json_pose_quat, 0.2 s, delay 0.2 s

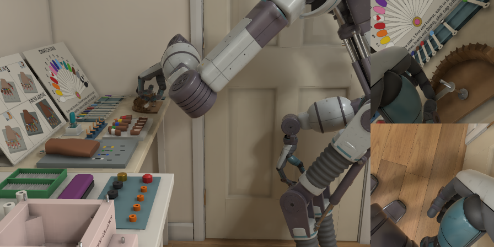R 166 -155 446, -62 -13 -77, 75 17 -63, 37, tips 21 29 153, 30 87 155, 6 87 154. L 676 227 821, -6 22 -97, -87 -48 -5, 0, tips 24 -46 134, 28 -70 136, 9 -54 86. Base. Camera -383 1488 1204, 55 -79 -28, -82 -57 -2
{"right": {"position": [0.166, -0.155, 0.446], "rotation": [0.215, -0.589, -0.735, 0.258], "gripper": 0.037, "thumb": [0.021, 0.029, 0.153], "index": [0.030, 0.087, 0.155], "middle": [0.006, 0.087, 0.154]}, "left": {"position": [0.676, 0.227, 0.821], "rotation": [0.080, -0.857, 0.502, 0.083], "gripper": 0.000, "thumb": [0.024, -0.046, 0.134], "index": [0.028, -0.070, 0.136], "middle": [0.009, -0.054, 0.086]}, "base": [0.000, 0.000, 0.000]}

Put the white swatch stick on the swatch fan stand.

{"right": {"thumb": [0.022, 0.029, 0.153], "index": [0.030, 0.087, 0.154]}, "left": {"position": [0.676, 0.227, 0.819], "rotation": [0.087, -0.857, 0.499, 0.092], "thumb": [0.024, -0.048, 0.132], "index": [0.028, -0.067, 0.134]}}
